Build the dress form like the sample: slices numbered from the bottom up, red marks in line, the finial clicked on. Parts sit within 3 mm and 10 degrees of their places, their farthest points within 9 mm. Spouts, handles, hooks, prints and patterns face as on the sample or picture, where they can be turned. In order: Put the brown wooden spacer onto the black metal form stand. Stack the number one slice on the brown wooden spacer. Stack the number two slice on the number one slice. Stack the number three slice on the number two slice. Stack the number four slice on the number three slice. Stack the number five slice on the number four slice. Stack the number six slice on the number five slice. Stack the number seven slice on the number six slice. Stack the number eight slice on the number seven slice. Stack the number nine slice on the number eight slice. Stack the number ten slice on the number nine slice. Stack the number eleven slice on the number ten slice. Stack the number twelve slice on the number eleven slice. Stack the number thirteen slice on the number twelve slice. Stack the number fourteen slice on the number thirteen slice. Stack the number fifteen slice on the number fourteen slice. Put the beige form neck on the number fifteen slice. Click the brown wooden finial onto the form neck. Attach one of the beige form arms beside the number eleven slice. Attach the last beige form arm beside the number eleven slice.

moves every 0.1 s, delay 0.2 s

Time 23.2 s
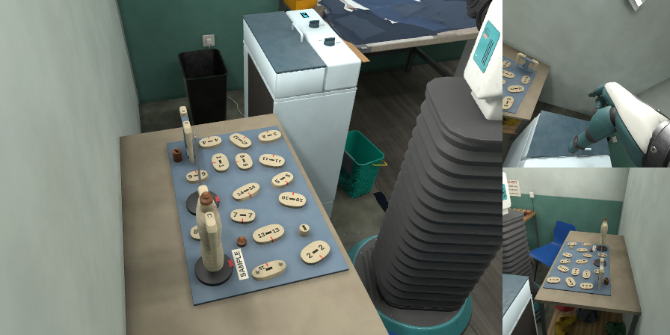C543 R563608611480598505402480506072t515488623i515605624m506544574r490540566l479539560e675580614

R500525532498498497500
R499529526498497496500
R498533521497496495500e481552505
R497535515496495495500e479547501
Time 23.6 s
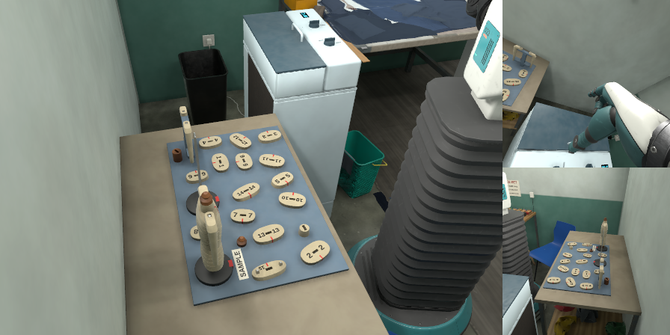C543 R563617625483598502402483504072t515488623i515605624m506544574r490540566l479539560e671600620

R496537509495494495500e476544498
R494538503495493494500e476543495
R494536499495492495500e475538493
R493534494496491495500e475534491
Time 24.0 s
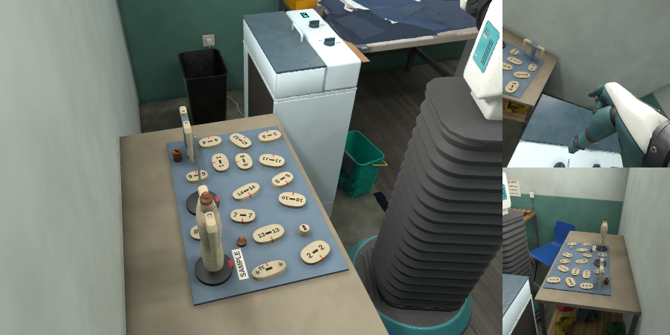C543 R562632631489599494401489498072t515488623i515605624m506544574r490540566l479539560e663619621

R493535490496491495500e476531489
R492530488496491495500
R492527486496491496500
R493523486496491497500
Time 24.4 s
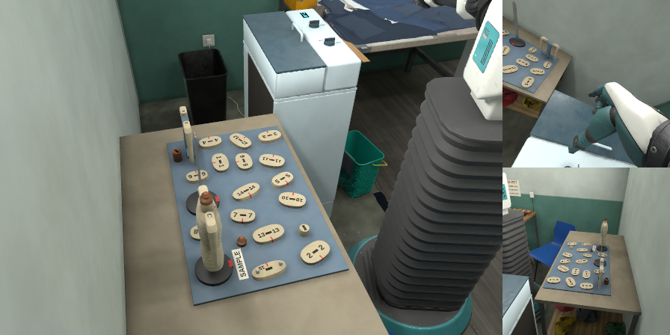C543 R560646629498599487401496486072t515488623i515605624m506544574r490540566l479539560e654633617

R495519486497493497500
R496515487497494498500
R497511489498495498500
R498507492498496499500
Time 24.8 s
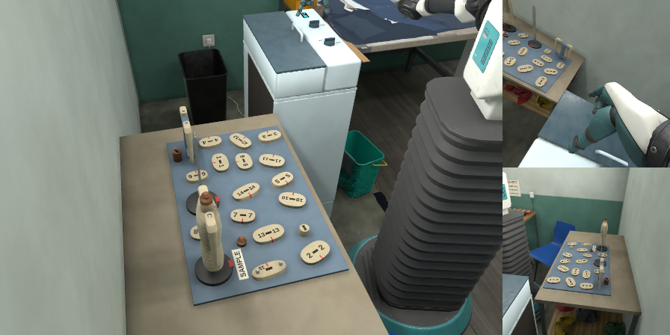C543 R557656623504598482403499475072t515488623i515605624m506544574r490540566l479539560e646641613

R499503494
R500500497500499500500
hold
hold
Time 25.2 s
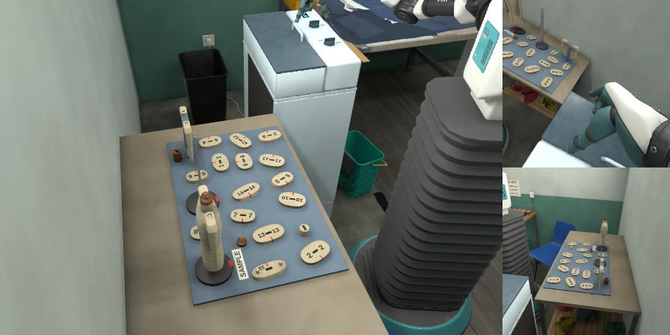C543 R556659621506598480404500471072t515488623i515605624m506544574r490540566l479539560e643644611

hold
hold
R501498498
R501497497
R502496497
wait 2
